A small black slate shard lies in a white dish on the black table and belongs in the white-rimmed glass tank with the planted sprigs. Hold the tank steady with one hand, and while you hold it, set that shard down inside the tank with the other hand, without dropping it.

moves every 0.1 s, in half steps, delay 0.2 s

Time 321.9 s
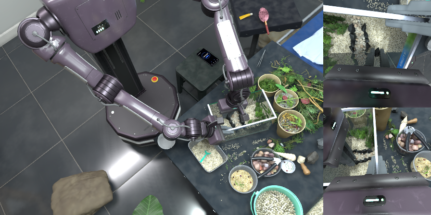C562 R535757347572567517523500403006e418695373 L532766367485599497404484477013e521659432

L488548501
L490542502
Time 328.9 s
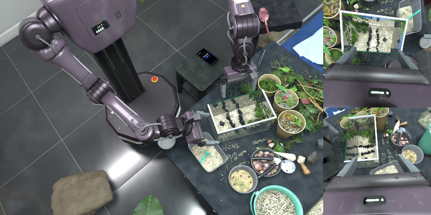C562 R515735342572567517523500403110e406705378 L542731378500596472403493477110e534646469

hold
hold
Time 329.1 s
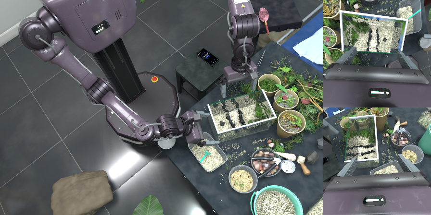C562 R515735342572567517523500403110e406705378 L542731378500596472403493477110e534646469

hold
hold
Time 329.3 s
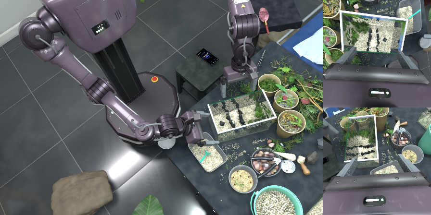C562 R515735342572567517523500403110e406705378 L542731378500596472403493477110e534646469

hold
hold
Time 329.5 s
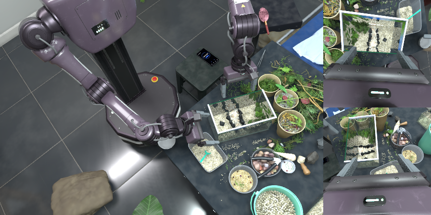C562 R515735342572567517523500403110e406705378 L542731378500596472403493477110e534646469

hold
hold
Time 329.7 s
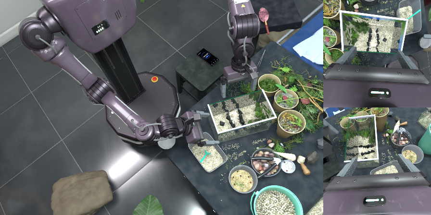C562 R515735342572567517523500403110e406705378 L542731378500596472403493477110e534646469

hold
hold
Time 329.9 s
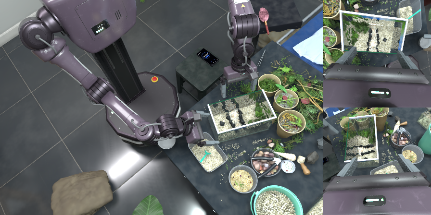C562 R515735342572567517523500403110e406705378 L542731378500596472403493477110e534646469

hold
hold
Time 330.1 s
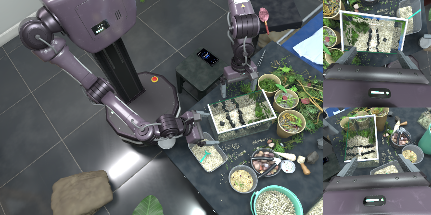C562 R515735342572567517523500403110e406705378 L542731378500596472403493477110e534646469

hold
hold
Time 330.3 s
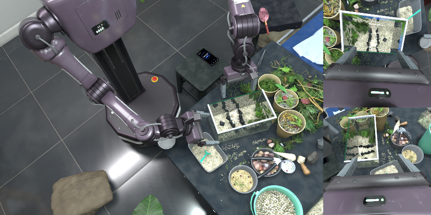C562 R515735342572567517523500403110e406705378 L542731378500596472403493477110e534646469

hold
hold
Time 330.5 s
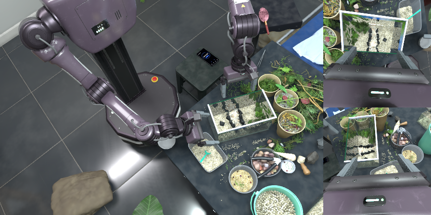C562 R515735342572567517523500403110e406705378 L542731378500596472403493477110e534646469

hold
hold
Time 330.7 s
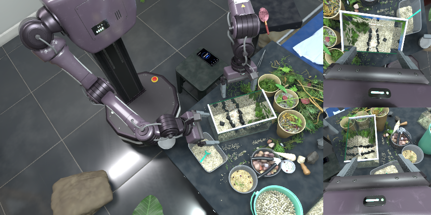C562 R515735342572567517523500403110e406705378 L542731378500596472403493477110e534646469

hold
hold
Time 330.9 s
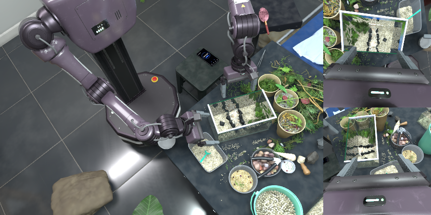C562 R515735342572567517523500403110e406705378 L542731378500596472403493477110e534646469

done
